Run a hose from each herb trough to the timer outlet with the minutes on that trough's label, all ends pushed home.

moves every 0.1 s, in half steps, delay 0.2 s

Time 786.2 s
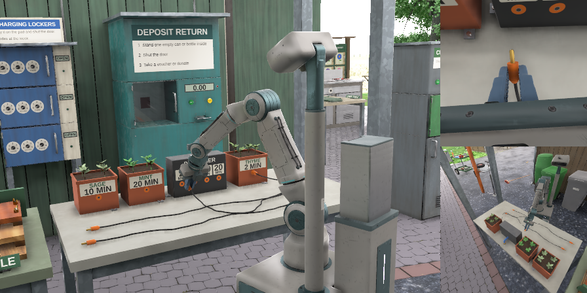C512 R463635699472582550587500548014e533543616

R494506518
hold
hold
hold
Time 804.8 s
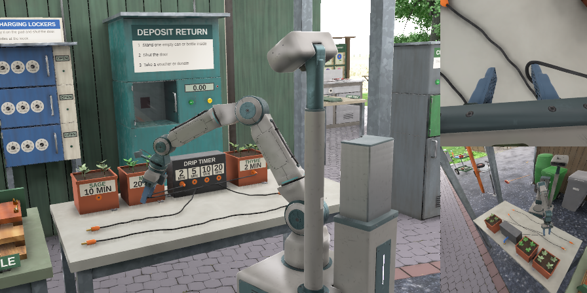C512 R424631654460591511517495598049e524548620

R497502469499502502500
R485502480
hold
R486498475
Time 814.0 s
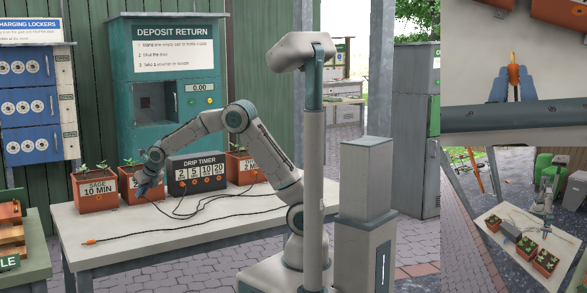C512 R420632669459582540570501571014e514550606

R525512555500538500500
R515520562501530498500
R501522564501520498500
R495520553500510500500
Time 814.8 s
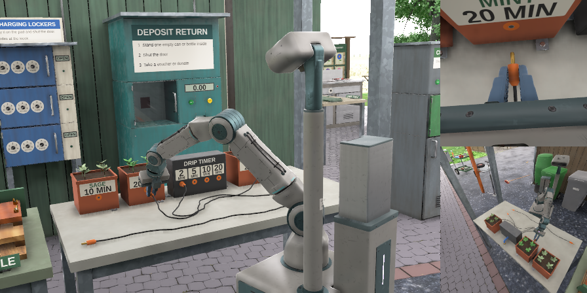C512 R425638689475582551590500544014e505558610

hold
R495498514
R490496525
R488494528
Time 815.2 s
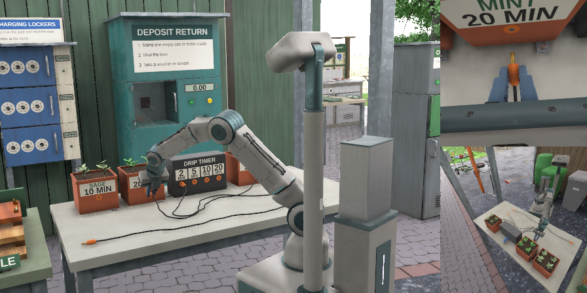C512 R424638690475582551590500544014e504559610

R491494523502500501500
R492496519
R493498517
R494500513
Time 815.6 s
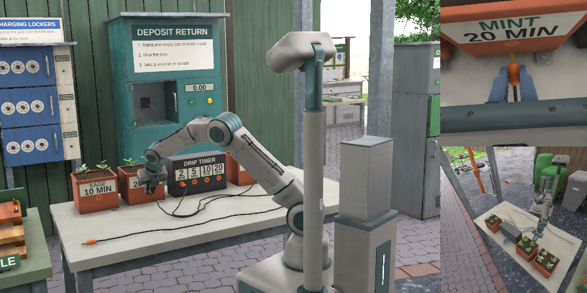C512 R422637695475582552590500544014e503561614

R495500511
R496500509
R494500508
R497500505
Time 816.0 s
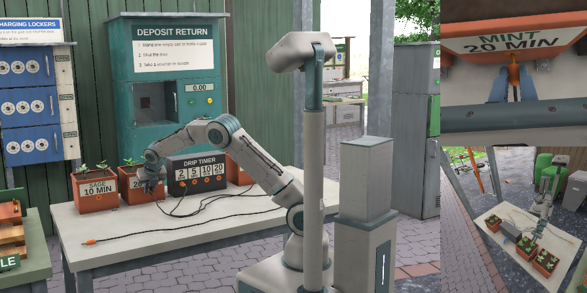C512 R421637697475582552590500544014e502563615

hold
hold
R494500513
R489500522
R485500528
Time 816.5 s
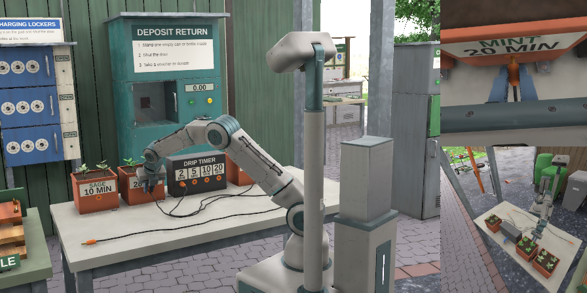C512 R421637698475582551590500544014e501564616

R485500528
R482500532
R482500536
R485500528
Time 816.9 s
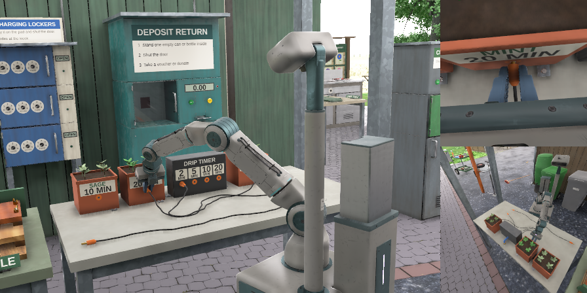C512 R420637701477583550590499543014e500567620

hold
R485500528
hold
hold
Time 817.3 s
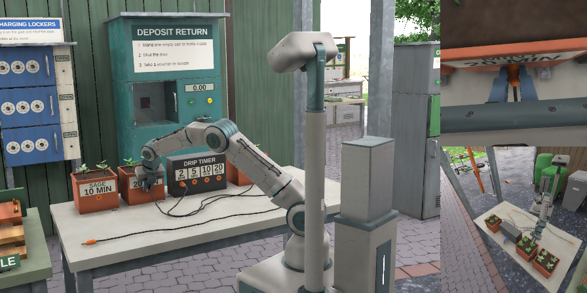C512 R419637701477584549590499543014e500567620

R489500522
R494500513
R498500506
R501500498
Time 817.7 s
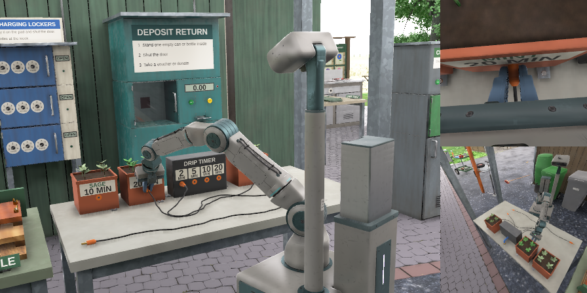C512 R419637701476584549590500544014e500566620

R502500497
hold
R501500498
hold
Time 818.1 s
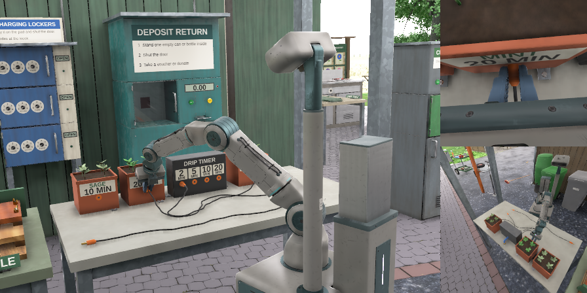C512 R419637701474582552590500544014e501565618

R502500497498500499519
hold
R501500498500500500500
R500500500
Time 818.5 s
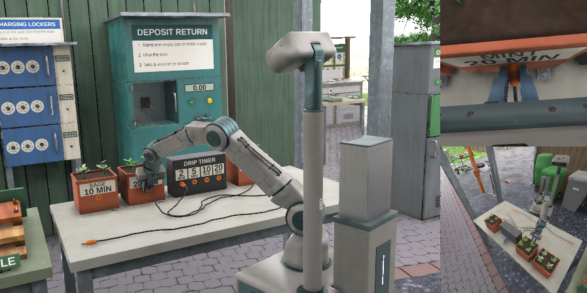C512 R420637701475582551590500544033e501565618

R501498498
R509488487
R519476469
R539460449500504500500
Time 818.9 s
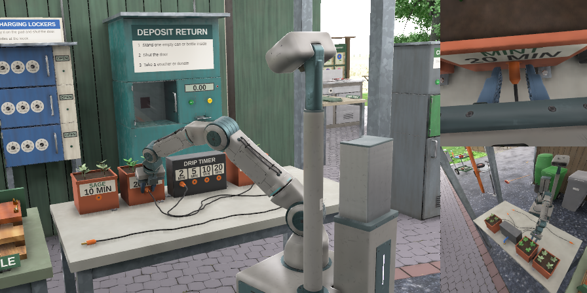C512 R420637700474582551590500544033e501564617

R557450440500508500500
R581454452500518500500
R598468472500526500503
R601484496498534499500
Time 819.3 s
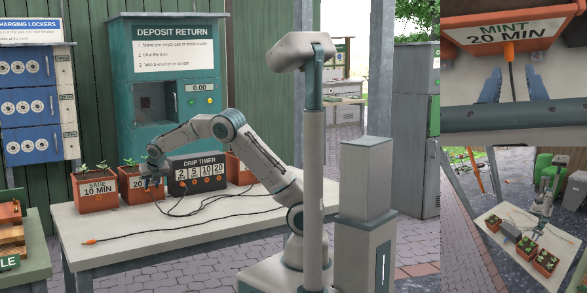C512 R429628690476582553591500541033e511552606

R598494511498540499500
R593502522498542499500
R591504523500540500500e516490494
R593504524501540498500e514492498
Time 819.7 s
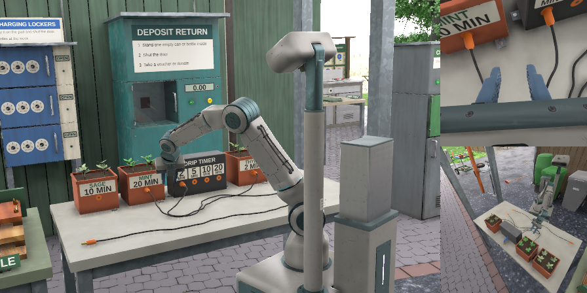C512 R447625689488582556598501521036e517548601

R593504524501540498503
R590504522500540500500
R590504522500540500500
R591504523498540499500
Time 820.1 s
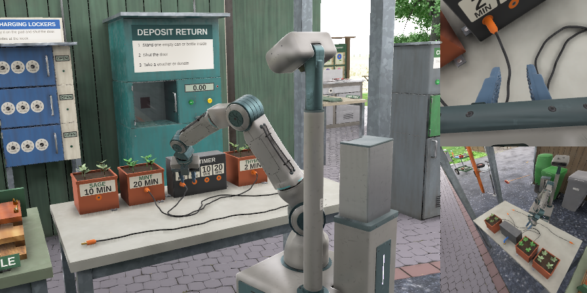C512 R469626694507582557599500488039e520545600

R591504523498540499500
R591504523500542500500
R590504522500540500500
R590504522500540500500
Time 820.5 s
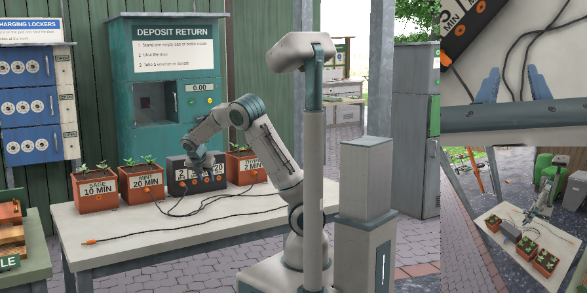C512 R488627699523582552592500460039e521545602

R591502523500540500503
R590504522500540500500
R590504522500540500500
R590504522500540500500
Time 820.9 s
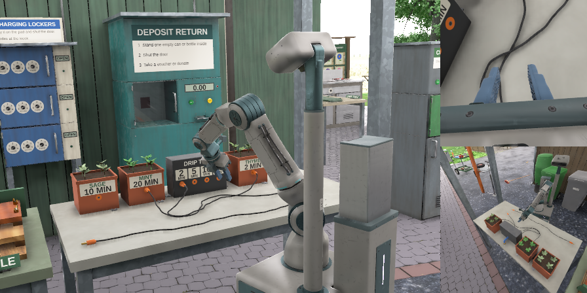C512 R504628703535582545578501438040e521546605

R590502522501540498500
R590504522501540498500
R590504522498538499500
R591506523500538500500
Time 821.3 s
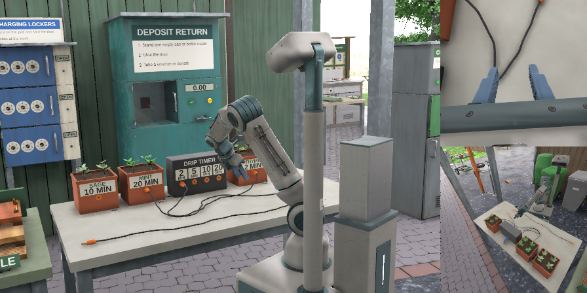C512 R523629708547582533557501418042e520548610

R591508523500538500500
R593516524500538500500
R597524525500534500500
R590530522500524500500
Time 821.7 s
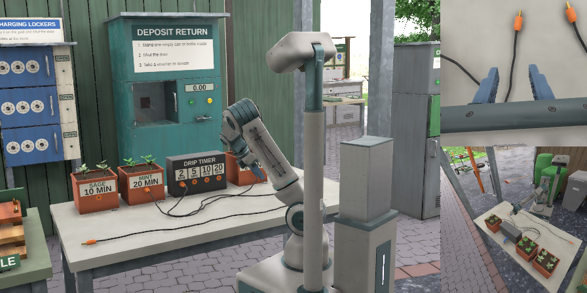C512 R545631713555582516528500404042e519553623

R573532518500514500500
R551528514
R533522509
R517510504
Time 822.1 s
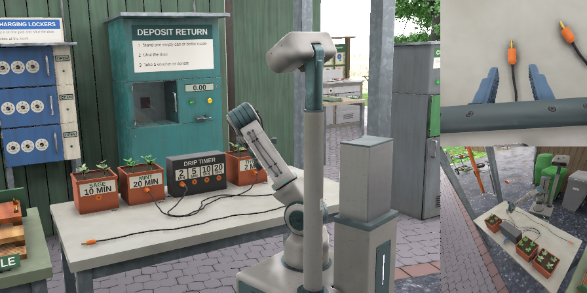C512 R562637718556582507513500401042e520557633

hold
hold
hold
hold
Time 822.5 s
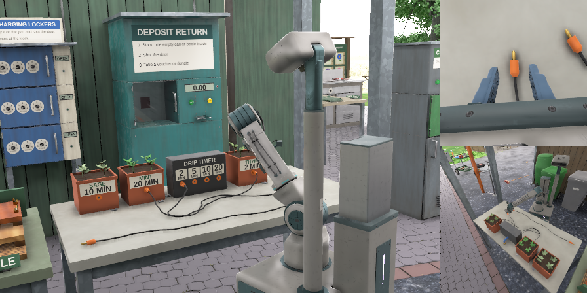C512 R565639719556582507513500401042e521557634

R507512500500502500500
R514524500
R518534503500504500500
R516536502
R510534503501502498500
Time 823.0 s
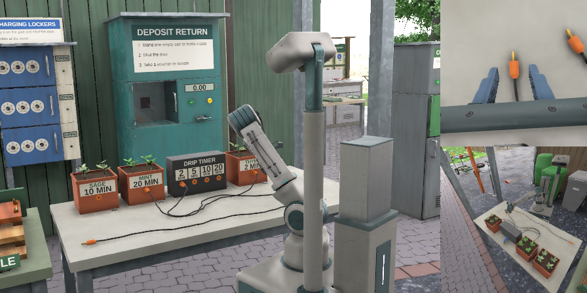C512 R567641719557582507512500401042e520558635

R506528499
R503522500
R500516500
R500508500
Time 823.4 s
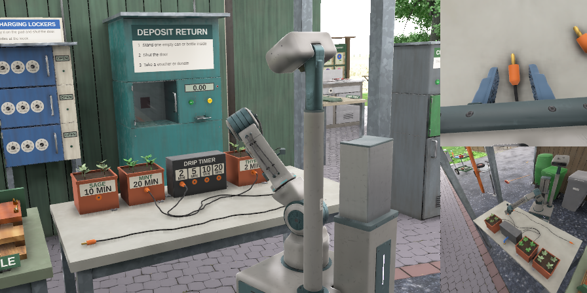C512 R569649719557582506510500401042e519562639

hold
hold
R500500500500500500460
R500500500500500500460
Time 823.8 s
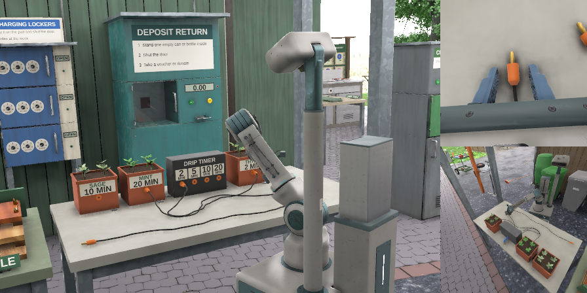C512 R569651719557582506510500401042e518562639

R500500500500500500463
hold
hold
hold
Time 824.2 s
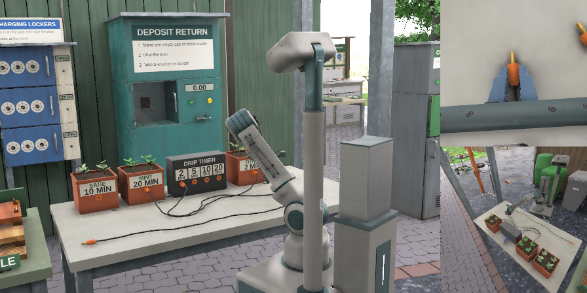C512 R569651719557582506510500401014e518562639

R494480501
R489458502500498500500
R478440499499486502500
R468438500499474502500
R465448497500466500500
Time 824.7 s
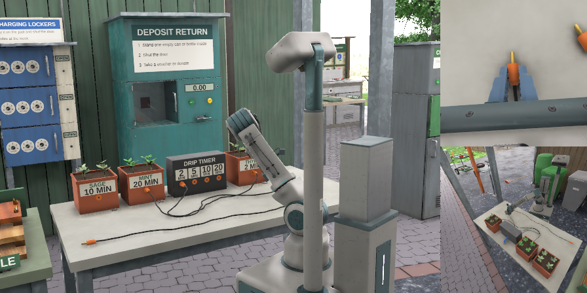C512 R568645719557582507512500401014e520558635

R464462499501462498500
R461474499500460500500
R460480498500460500500
R458486497500462500500
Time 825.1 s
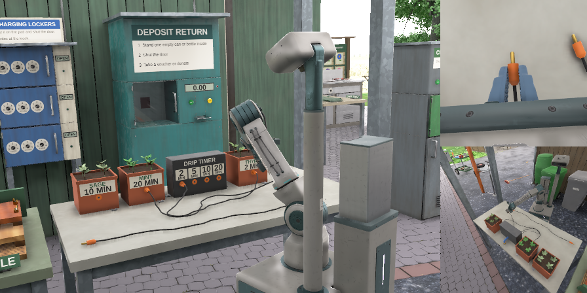C512 R560635719553582521537500407014e524551625

R455490498500462500500
R453496496500460500500
R453498496500460500500
R453500496500460500500
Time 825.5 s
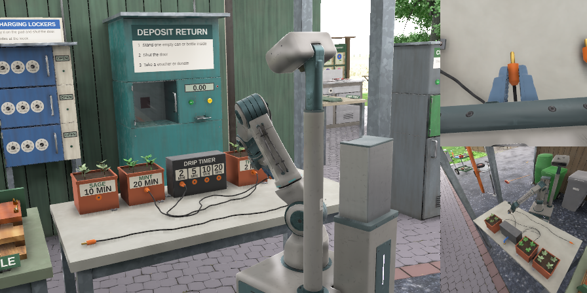C512 R551632719545582535561500421014e528545618

R454502499500462500500
R455502498500462500500
R455500498500460500500
R453500496499460502500
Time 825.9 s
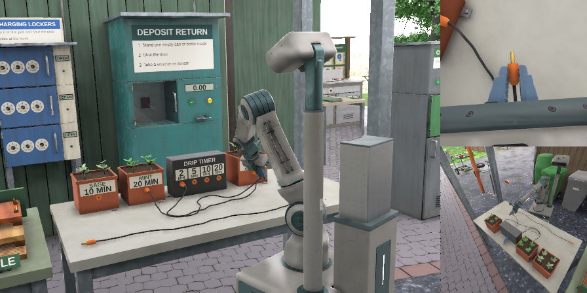C512 R542632718535582546579500439014e531543614

R455500498499462502500
R455502498500462500500
R453502496500460500500
R452500498500460500500
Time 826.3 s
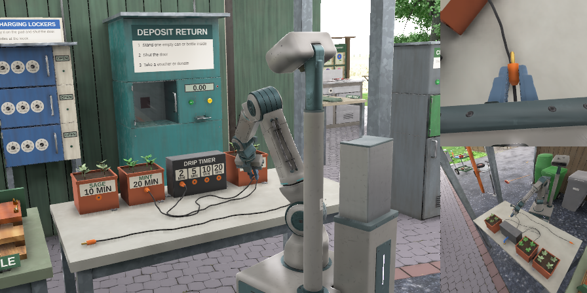C512 R533632717521582553593500464014e537540611

R454500499500460500500
R454502499499460502500
R456504500499460502500
R456504503500462500500
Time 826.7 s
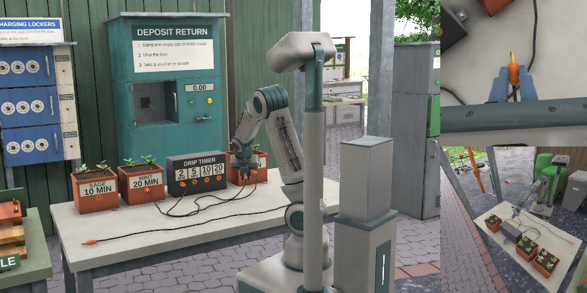C512 R523632717505582557600500492014e542539611

R454504506500462500500
R452508512500460500500
R454512519500462500500
R453516528500468500500
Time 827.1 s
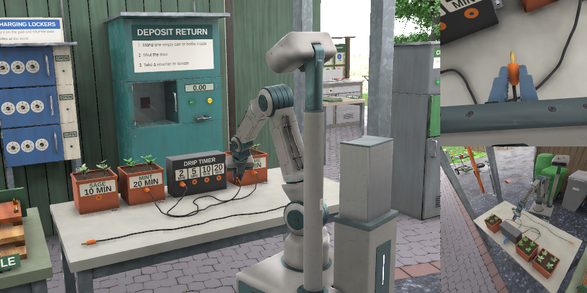C512 R513633717489582556598500520014e546539615

R455520536499476502500
R466520537499486502500
R479514529
R490506515
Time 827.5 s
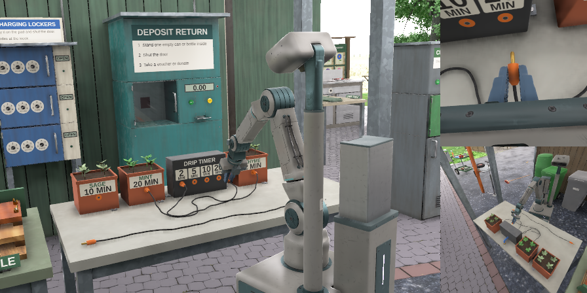C512 R502637724475582551590500543014e548543627

hold
hold
R501500498
hold
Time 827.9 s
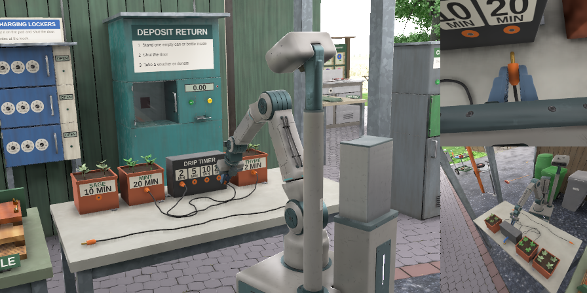C512 R501638727474582551590501544014e547544629

hold
R496496512501500498500
R491494523
R489494526
R492494521
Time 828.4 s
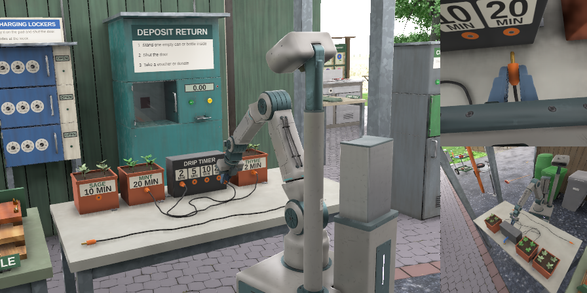C512 R500637729475582551590500544014e546545630

R493494517
R492498514
R494500513
R495500511
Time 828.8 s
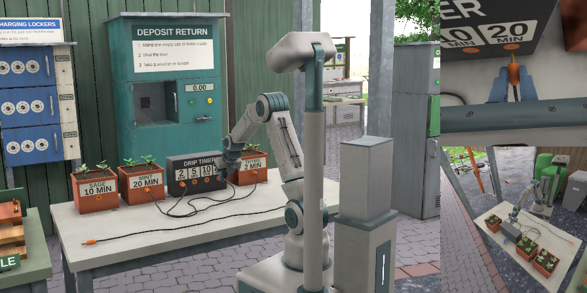C512 R498636733475582551590500544014e544546633

R496500509
R496500509
hold
hold
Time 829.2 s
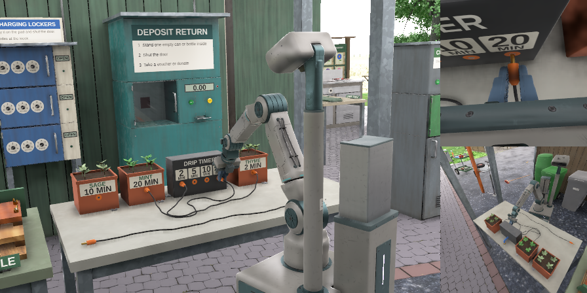C512 R497637735475582551590500544014e544547634

hold
R494500513
R489500522
R486500527502500501500
R485500528
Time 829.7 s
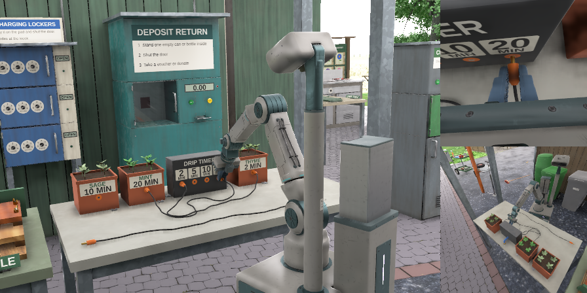C512 R497637736475583551590500544014e543548636

R484500533
R483500534
R484500533
hold
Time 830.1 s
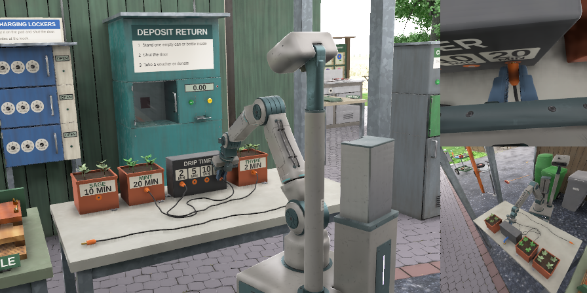C512 R496637738476584549590500544014e542550638

hold
R491500520
R494500513
R498500503
R501500498
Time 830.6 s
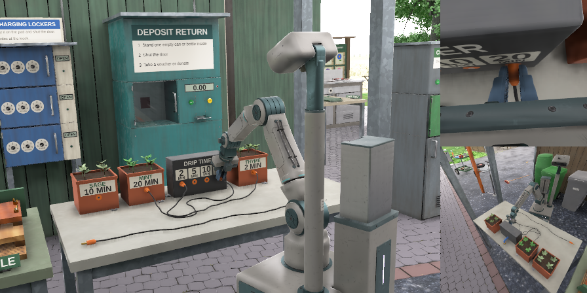C512 R496637738476584549590500544014e542549638

R502500497
hold
hold
R500500500
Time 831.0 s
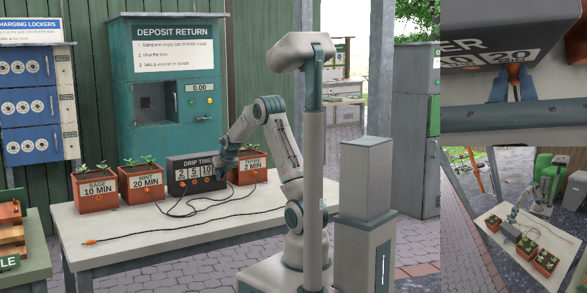C512 R496637738475582552590500544014e543549637

hold
hold
hold
R501500498500500500519
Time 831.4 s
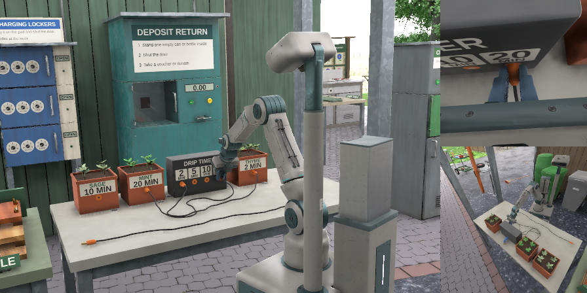C512 R496637738475582552590500544014e543549637

hold
hold
hold
R505494493
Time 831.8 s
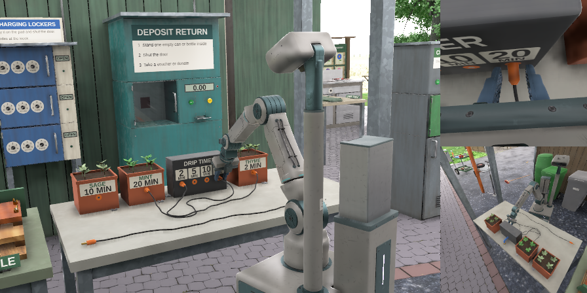C512 R496637738475582552590500544033e543549636

R511484478
R523472457500502500500
R540460437500508500500
R550456430500516500503
R555462436500528500500
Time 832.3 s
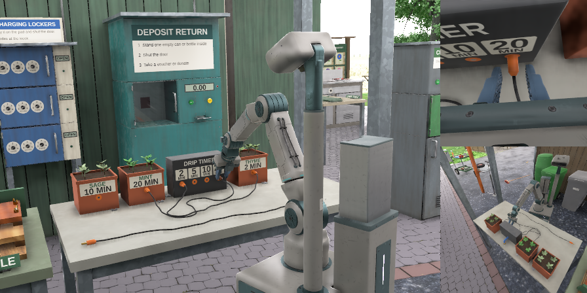C512 R498634733475582552590500543033e545546632

R557478447498536499500
R557488457498540499500
R558492463500540500500
R559498468500540500500
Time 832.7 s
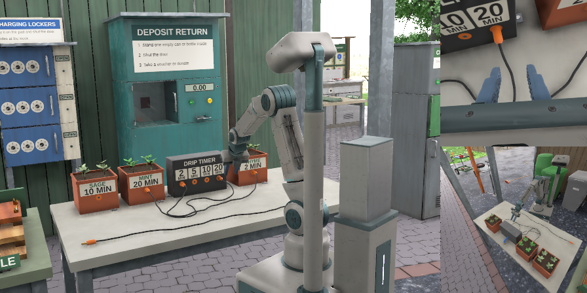C512 R509627720485582556596500527036e548538616

R561504472498540499503
R562506475498540499500
R563506474500540500500
R563504474500540500500
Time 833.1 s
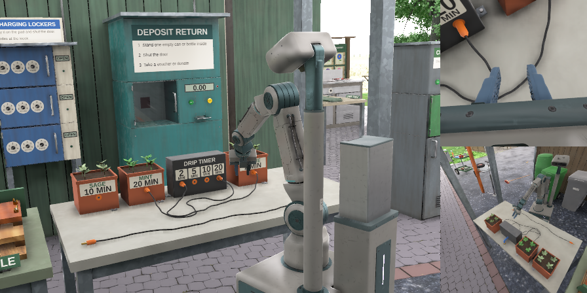C512 R523626713503582557600500495039e550536607

R563504474500540500500
R563506474500542500500
R563506474500540500503
R563506474498540499500
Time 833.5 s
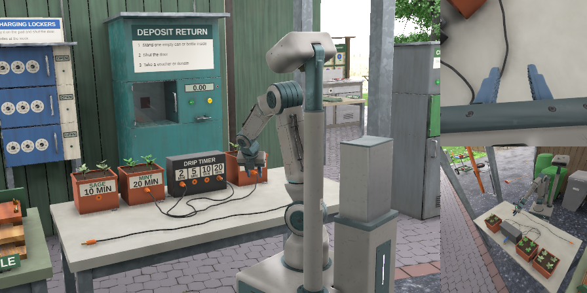C512 R537627707519582554594500467039e552535604

R562506475498540499500
R560508474500540500500
R561508472500540500500
R563510474500540500500
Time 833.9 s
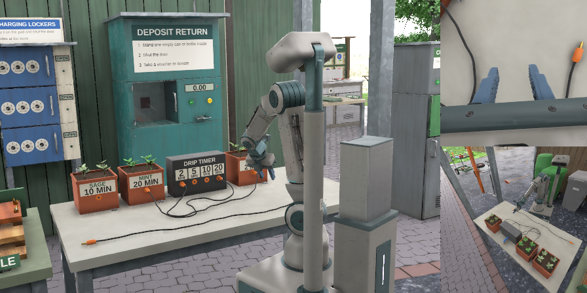C512 R550628702534582546581500441042e554535603

R562514475498540499500
R562518475498540499500
R562524475501536498500
R563530474501528498500
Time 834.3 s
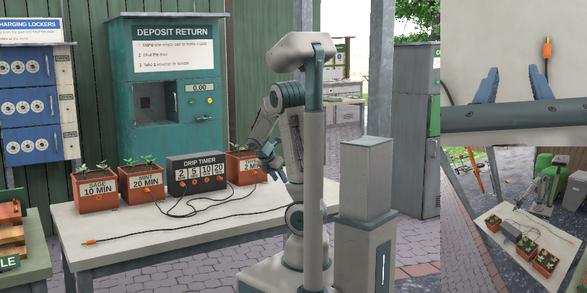C512 R561631697544582536563500422042e553535604

R559530476500520500500
R544526482500510500500
R525518489500504500500
R511508495
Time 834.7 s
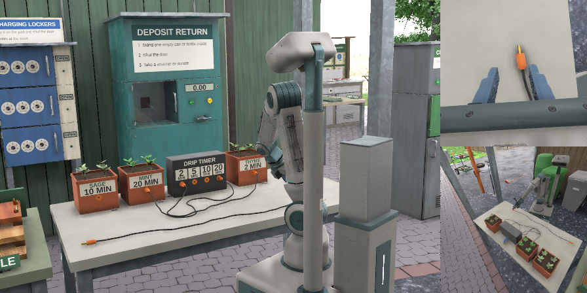C512 R574636692551582526545500411042e552536607

hold
R500500500
hold
R502504501500498500500
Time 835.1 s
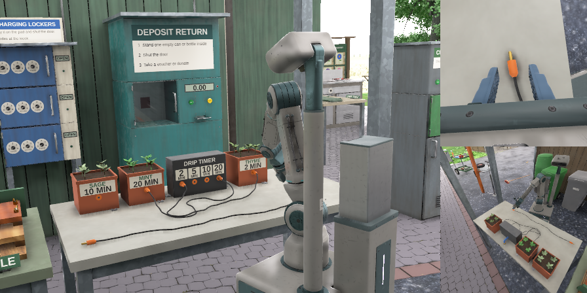C512 R578639691552582525543500410042e552536607

R508514506500494500500
R513524509500492500500
R515532510500488500500
R513534509500488500500
R508532506500490500500
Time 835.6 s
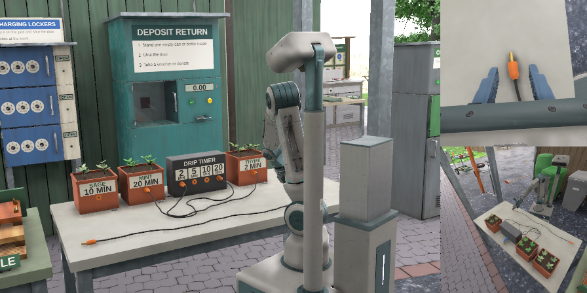C512 R580642692550582527547500412042e549537610

R503526502
R503520500
R502514501
hold
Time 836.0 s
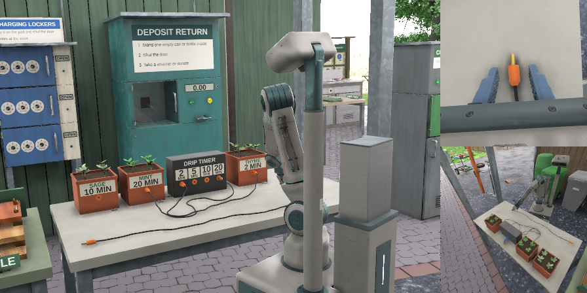C512 R581648693549582530552500415042e546538613

hold
R500498500500500500460
R500500500500500500460
R500500500500500500460
